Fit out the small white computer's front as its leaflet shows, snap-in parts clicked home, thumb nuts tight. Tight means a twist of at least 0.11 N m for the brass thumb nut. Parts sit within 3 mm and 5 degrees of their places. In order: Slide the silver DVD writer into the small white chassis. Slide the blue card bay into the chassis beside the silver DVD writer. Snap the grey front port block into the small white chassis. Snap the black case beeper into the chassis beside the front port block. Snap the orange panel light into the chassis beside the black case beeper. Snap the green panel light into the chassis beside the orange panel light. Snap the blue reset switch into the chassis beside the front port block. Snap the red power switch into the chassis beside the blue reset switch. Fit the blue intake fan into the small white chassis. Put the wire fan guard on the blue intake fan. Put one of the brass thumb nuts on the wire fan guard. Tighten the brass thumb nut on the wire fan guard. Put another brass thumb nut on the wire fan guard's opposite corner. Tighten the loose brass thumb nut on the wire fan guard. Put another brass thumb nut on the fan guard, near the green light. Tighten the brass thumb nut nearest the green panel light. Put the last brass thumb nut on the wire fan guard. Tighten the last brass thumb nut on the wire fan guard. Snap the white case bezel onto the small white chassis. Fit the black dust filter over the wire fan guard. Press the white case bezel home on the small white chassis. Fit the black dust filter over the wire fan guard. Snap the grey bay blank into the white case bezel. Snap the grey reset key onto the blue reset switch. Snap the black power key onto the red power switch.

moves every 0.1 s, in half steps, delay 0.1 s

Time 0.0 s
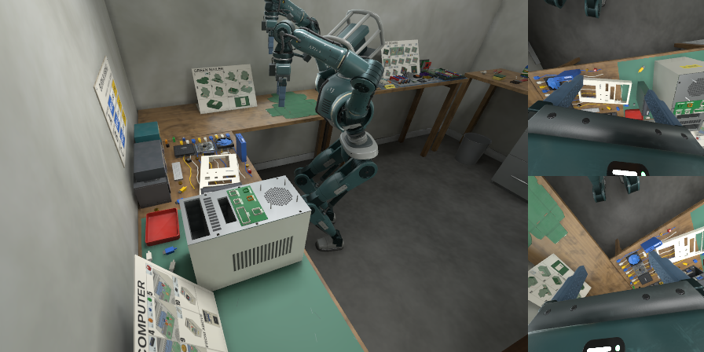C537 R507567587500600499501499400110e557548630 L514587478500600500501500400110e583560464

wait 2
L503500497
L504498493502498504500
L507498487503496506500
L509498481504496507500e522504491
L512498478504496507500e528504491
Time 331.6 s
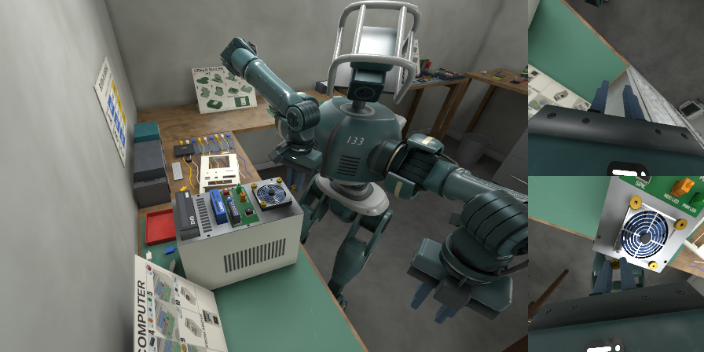C537 R521615387500600500415500553015e480545447 L569610301500600500578500437027e637582321

R493502496500430500500
R493502496500434500500
R494508497500450500500
R496514499500468500500
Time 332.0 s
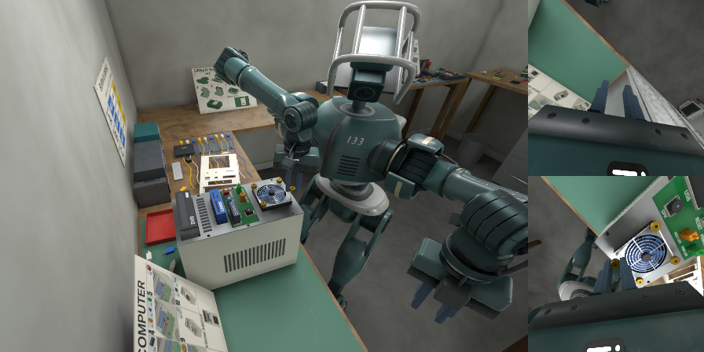C537 R519615386500600500400500506015e475550445 L569610301500600500577500437027e637582321

hold
R500504500500496500500
hold
hold
R500512500
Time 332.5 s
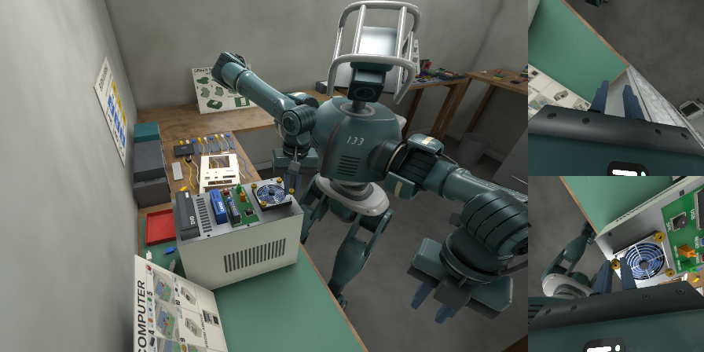C537 R519617386500600500400500492015e473553444 L569610301500600500577500437027e637582321

R500524500501498501500
R500528500
R500522500
R500514500
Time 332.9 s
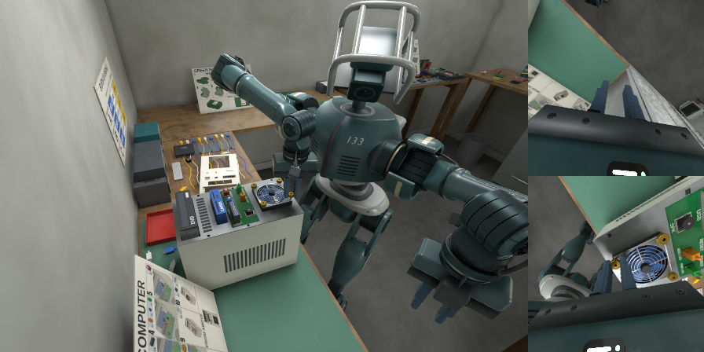C537 R519621386499600500400499491015e473554443 L569610301500600500577500437027e637582321

hold
hold
R500500500
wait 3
R500500500500500500510
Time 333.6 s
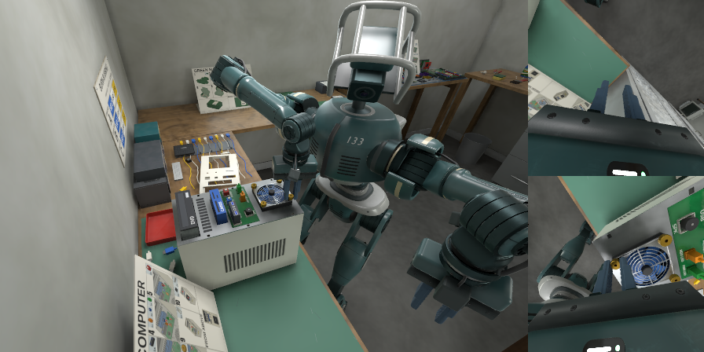C537 R519622386499600500400499491015e473554442 L569610301500600500578500437027e637582321

R500500500500500500509
hold
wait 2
R500500497
R500500494500500500487
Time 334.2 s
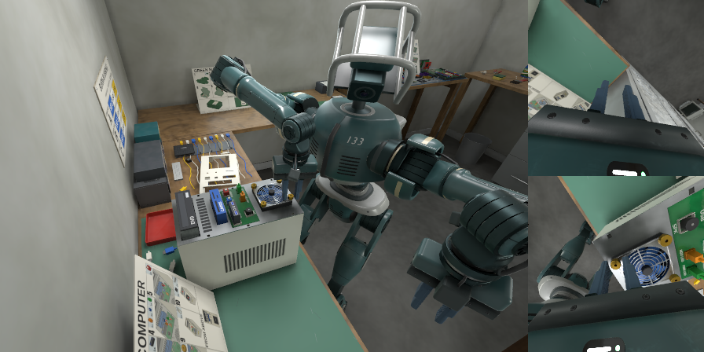C537 R519622386499600500400499491024e473554442 L569610301500600500578500437027e637582321

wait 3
R500500497500500500494
hold
hold
R499500499500542500500
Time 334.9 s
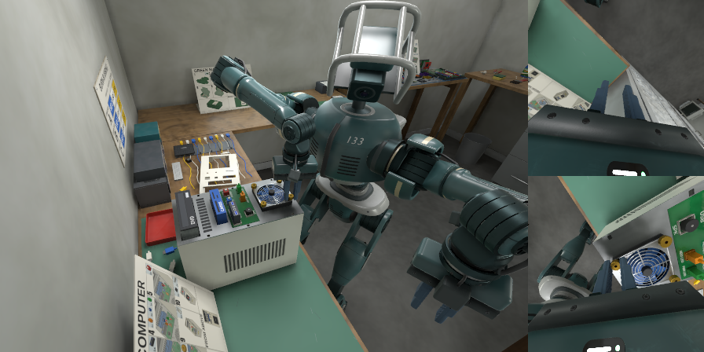C537 R519622385500600501400500491015e473555442 L569610301500600500577500437027e637582321

R499500499499584501500
R499500499499606501500
R499500499499606501500e531462510
R499502499499606501500
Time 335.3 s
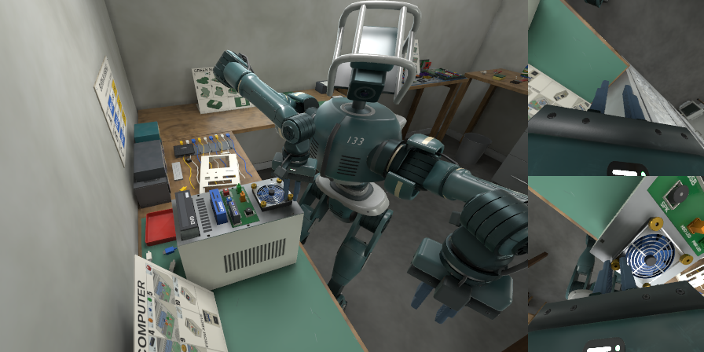C537 R519622385500600500407500537015e476551443 L569610301500600500578500437027e637582321

R499502499500606503500
R497502500500606503500
R497502500500606503500e543462510
R497502500500606503500
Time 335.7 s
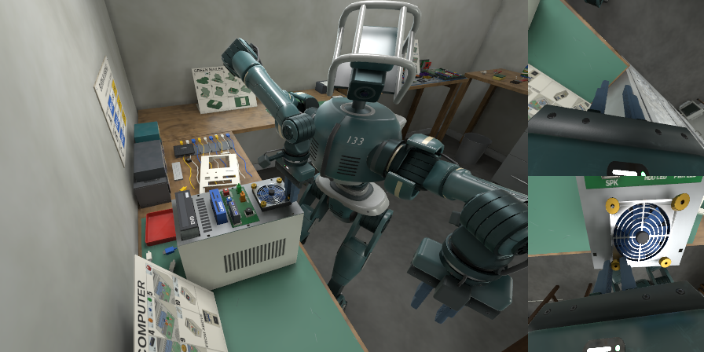C537 R519622385500600500457500591015e482543445 L569610301500600500578500437027e637582321

R497502500500606503500
R497502500499606501500
R496502502499598501500
R496502502501564501500
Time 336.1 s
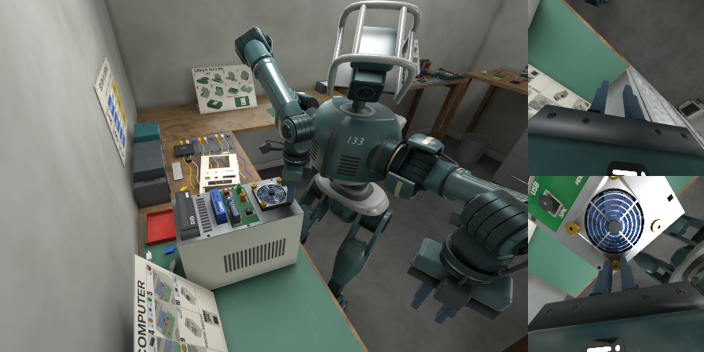C537 R519622385500600500531500595015e492536447 L569610301500600500578500437027e637582321

hold
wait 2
R500500500500500500500
hold
hold
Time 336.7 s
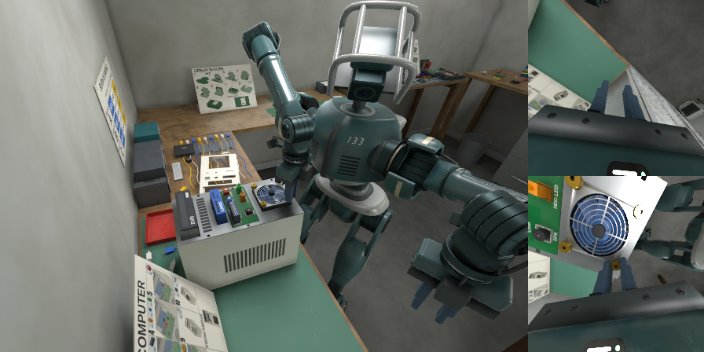C537 R519622385501600500557500582015e496534447 L569610301500600500577500437027e637582321

hold
R497500500500456500510
R496500502500412500508
R497500500500390500500
R500502500500390500500
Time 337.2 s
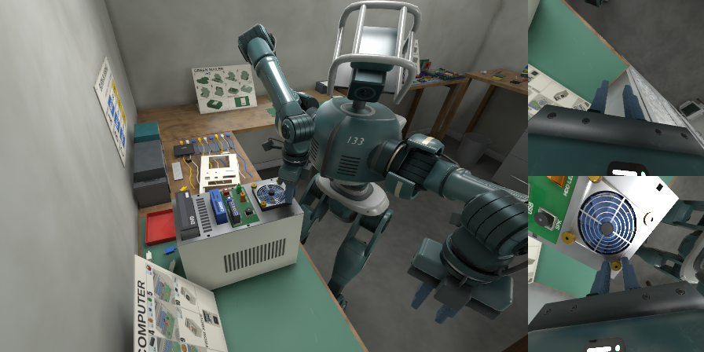C537 R519622385500600500530500595023e491536447 L569610301500600500577500437027e637582321

R503500500500390500500
R501500501501392499500
R500500500501392499500
R499500499500392500500e469534490
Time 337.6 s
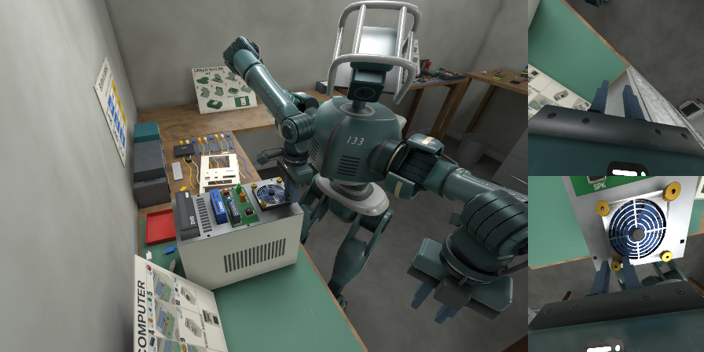C537 R519622385500600500454500589023e481544445 L569610301500600500577500437027e637582321

R501500499500390500500
R503500500500390500500
R500500500501392499500
R500500500501392499500e476534491
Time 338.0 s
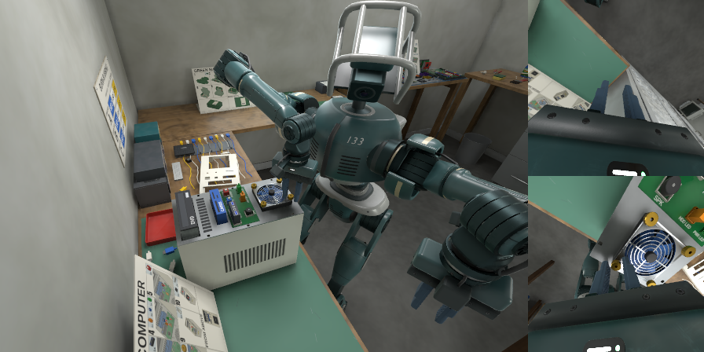C537 R519622385499600500405499530023e475552443 L569610301500600500578500437027e637582321

R500500500500390500500
R500500500500390500500
R500500500501392499500e481532491
R500500500501392499500
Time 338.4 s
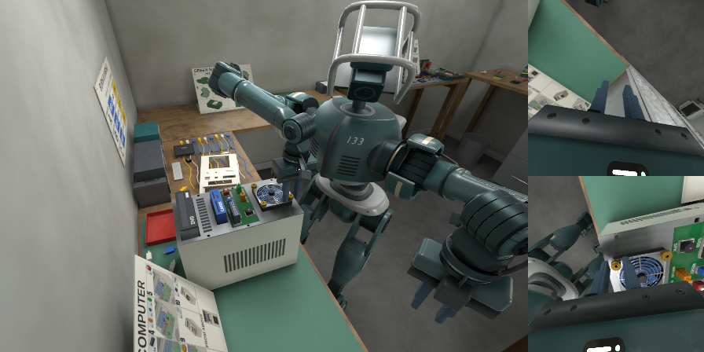C537 R519622385499600500411499454023e470559440 L569610301500600500578500437027e637582321

R501500499499390499500
R500500500500390500500
R500500500500392500500e490530490
R500500500501392499500
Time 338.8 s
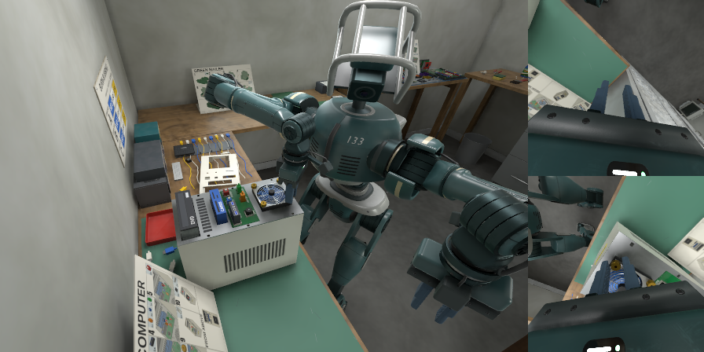C537 R519622385499600500469500405023e467566438 L569610301500600500578500437027e637582321

R501500501501390499500
R500500500500390500500e493528490
R501502499500390500500
R501500499500392500500
